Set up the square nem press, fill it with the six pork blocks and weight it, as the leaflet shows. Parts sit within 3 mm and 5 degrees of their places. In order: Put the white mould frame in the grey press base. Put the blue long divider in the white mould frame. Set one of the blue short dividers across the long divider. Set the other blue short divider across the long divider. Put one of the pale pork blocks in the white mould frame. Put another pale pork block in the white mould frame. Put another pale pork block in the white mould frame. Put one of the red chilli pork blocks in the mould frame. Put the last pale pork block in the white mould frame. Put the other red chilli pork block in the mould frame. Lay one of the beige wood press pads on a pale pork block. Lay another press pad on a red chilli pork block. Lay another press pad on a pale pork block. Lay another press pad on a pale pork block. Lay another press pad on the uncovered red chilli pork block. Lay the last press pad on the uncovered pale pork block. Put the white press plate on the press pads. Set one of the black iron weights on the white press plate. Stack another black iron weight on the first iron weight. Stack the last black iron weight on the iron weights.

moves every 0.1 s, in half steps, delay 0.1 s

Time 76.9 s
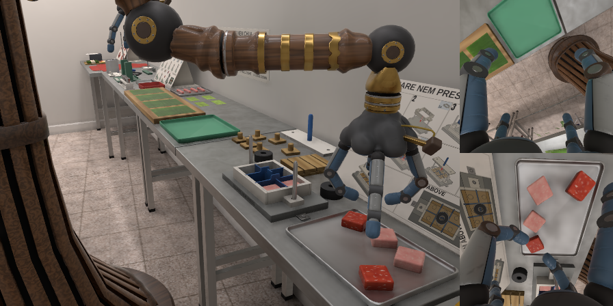C520 R564587421499600500405500530045t500467662i646500657m500532663r354500658e462506439 L418524609500600500564500423195t500610679i610500679m500390679r390500679e318471633

R516526473502488499500e521476439
R513528476501488497500e521476446
R509534484501492497500e519478459
R505532490501496497500e517486477
Re509494490
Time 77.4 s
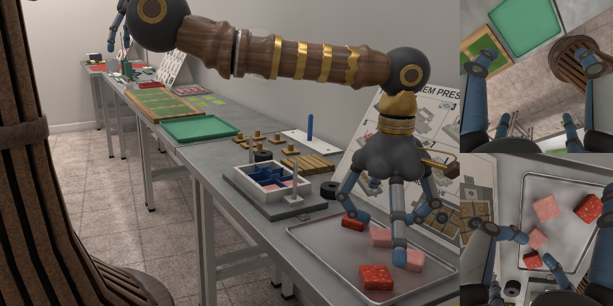C520 R568595414499600500402499520045t500467662i646500657m500532663r354500658e468500424 L418524609500600500564500423195t500610679i610500679m500390679r390500679e318471633

hold
R498496501500500500500
hold
hold
hold
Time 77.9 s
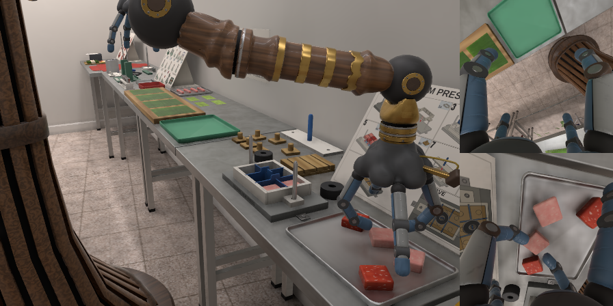C520 R569597414500600500402500519045t500467662i646500657m500532663r354500658e469499423 L418524609500600500564500423195t500610679i610500679m500390679r390500679e318471633

hold
R496498501
hold
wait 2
R498506501
R498514501t500501500m500497500
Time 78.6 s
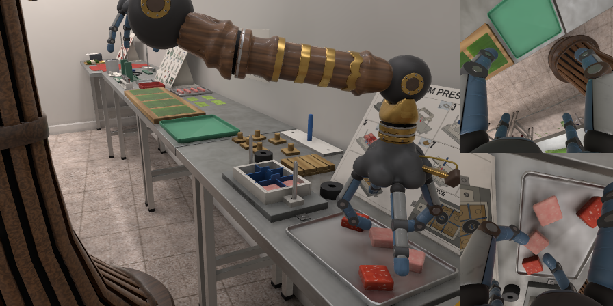C520 R568598414500600500402500519045t500467662i646500657m500532663r354500658e468499423 L418524609500600500564500423195t500610679i610500679m500390679r390500679e318471633

R498512501t500507500m500495500
R498504501t500510500
Rm500495500
Rt500500499m500498499
Rt500501497i496500503m500494496r502500502
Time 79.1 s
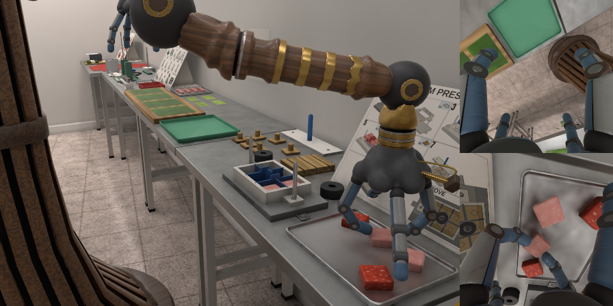C520 R569600414500600500402500519037t500473664i646500657m500530664r354500658e469499423 L418524609500600500564500423195t500610679i610500679m500390679r390500679e318471633

Rt500502497i493500506m500493495r507500506
Rt500504498i492500506r509500508
Ri492500506m500494497r509500507
R497496499i492500506r507500505
R498478501i492500505r505500503
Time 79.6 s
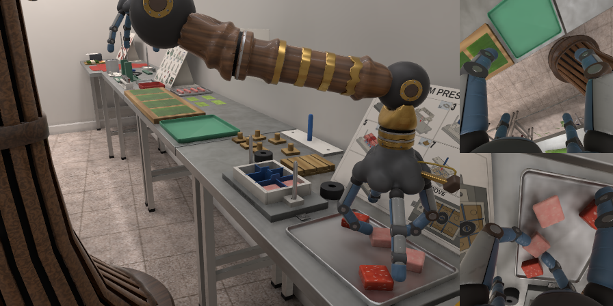C520 R568600414500600500402500519037t500472663i637500664m500529663r365500667e469499423 L418524609500600500564500423195t500610679i610500679m500390679r390500679e318471633

R495454504i492500505
R486434520499508498500i492500505r497500498
R475426537500516500500
R463426551501520502500i494500504
R458432562501522502500i494500503r497500498
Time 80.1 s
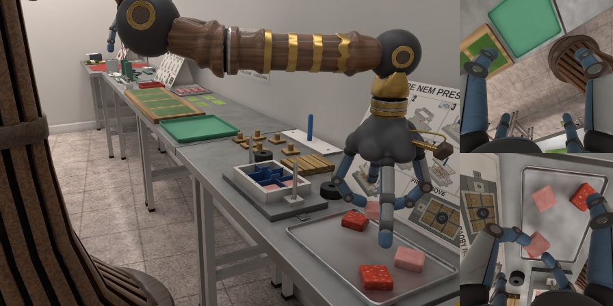C520 R565585420501600500404501526037t500472663i626500671m500529663r370500671e462503427 L418524609500600500564500423195t500610679i610500679m500390679r390500679e318471633

R453444572500528500500
R449458578501532502500e455528577
R444474581501532502500e457526588
R441488585499532503500
R440496587499532503500
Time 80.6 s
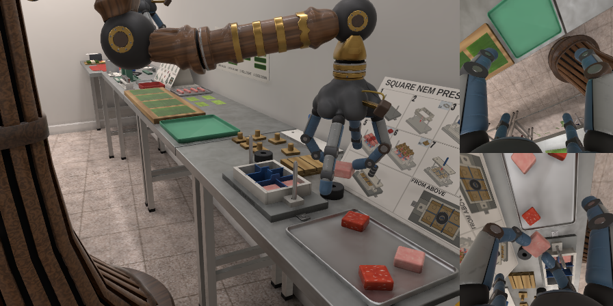C520 R552574440501600500414501552037t500472663i621500674m500529663r368500669e449511446 L418524609500600500564500423195t500610679i610500679m500390679r390500679e318471633

R442498587501530502500
R443500584501530502500
R443502584501528502500
R443504584501528502500
R443508584499528503500
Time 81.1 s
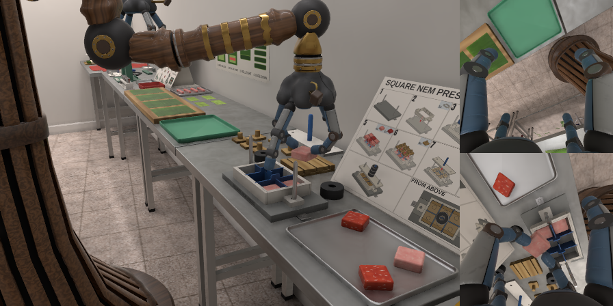C520 R537574464501600500433500574037t500472663i621500674m500529663r368500669e434513465 L418524609500600500564500423195t500610679i610500679m500390679r390500679e318471633

R445516583498530501500e449492561
R446522581500530500500e448488563
R453526570500528500500e455488552
R461532556500522500500e465490540
R476536534501514502500e481494524
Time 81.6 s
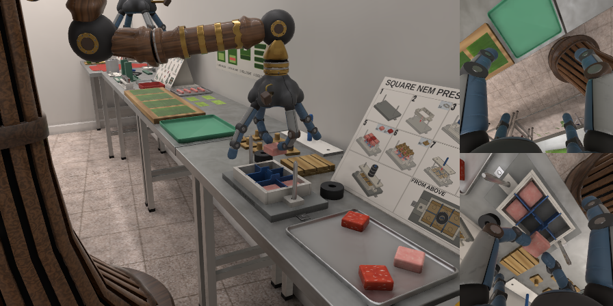C520 R523579486500600499456501590037t500472663i621500674m500529663r368500669e420511482 L417524609500600500564500423195t500610679i610500679m500390679r390500679e318471633

R490536514
R498522501
hold
R499500496
hold
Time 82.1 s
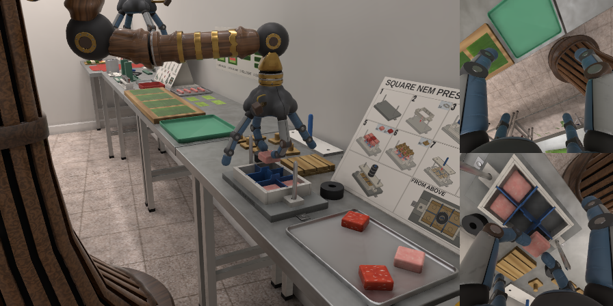C520 R521585489499600500459500591037t500472663i621500674m500529663r368500669e417510485 L418524609500600500564500423195t500610679i610500679m500390679r390500679e318471633

hold
hold
hold
R502500495
hold
hold
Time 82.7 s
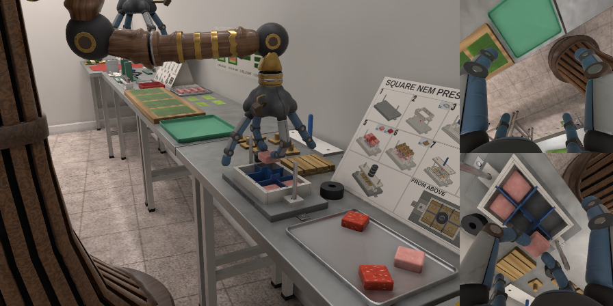C520 R521585489500600500459500591037t500472663i621500674m500529663r368500669e418510484 L417524609500600500564500423195t500610679i610500679m500390679r390500679e318471633

hold
R499514498501500497500
R499528498
R499532498
R499528498m500496498
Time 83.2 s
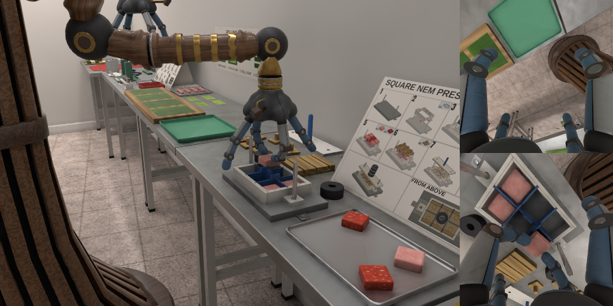C520 R521589489500600500459500591037t500472663i621500674m500529663r368500669e417510484 L417524609500600500564500423195t500610679i610500679m500390679r390500679e318471633

R499518498t500501499m500499499
R499508498t500499500m500501500
R499502498t500498500
Rt500497500m500502500
Rt500494500i508500496m500505501r495500497
